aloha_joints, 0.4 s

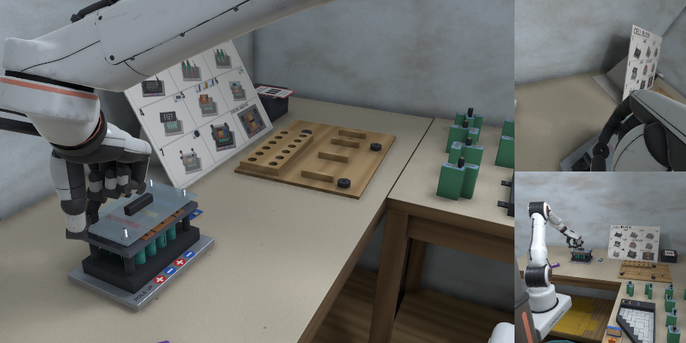R joints -24 25 90 -64 72 86, 705 142 97, 12 3 -99, 53 -85 4, 9, tips 23 45 154, 25 86 156, 9 63 89, -15 60 80, -31 59 73. Torso joints 395. Base. Camera 173 497 469, 51 -74 -44, -83 -56 0
[-0.422, 0.442, 1.566, -1.123, 1.250, 1.500, 0.06, 0.023, 0.045, 0.154, 0.025, 0.086, 0.156, 0.009, 0.063, 0.089, -0.015, 0.060, 0.080, -0.031, 0.059, 0.073, 0.395, 0.000, 0.000, 0.000]

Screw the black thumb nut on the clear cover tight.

[-0.435, 0.487, 1.500, -1.148, 1.375, 1.537, 0.00, 0.027, 0.061, 0.147, 0.029, 0.070, 0.148, 0.009, 0.064, 0.089, -0.015, 0.061, 0.079, -0.030, 0.059, 0.073, 0.396, 0.000, 0.000, 0.000]
